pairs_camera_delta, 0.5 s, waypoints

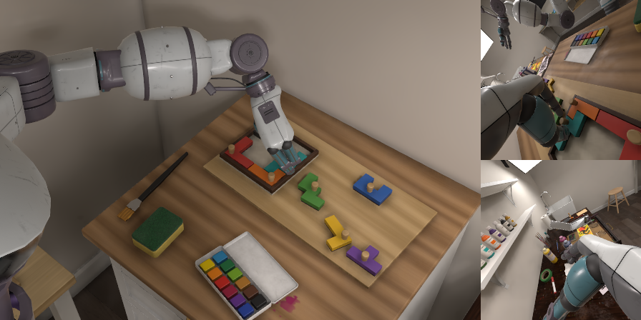R 471 311 791, 64 -9 76, 59 70 -41, 119, tips 21 -14 152, 30 130 154, 6 130 155. L 100 1 1381, 33 58 74, -30 -68 67, 12, tips 21 -35 153, 23 -81 155, 9 -54 90. Base. Camera 1082, -1 -67 -74

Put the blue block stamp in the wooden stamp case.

R: position x=+0 y=+0 z=+0 | L: position x=+21 y=-18 z=-31 rotation rx=+0.1 ry=-1.9 rz=-2.1 grip=+2 thumb thumb_x=+0 thumb_y=+1 thumb_z=+0 index index_x=+0 index_y=-2 index_z=+0 middle middle_x=+0 middle_y=+0 middle_z=+3 | base forward=+0 left=+0 turn_left=+0.0
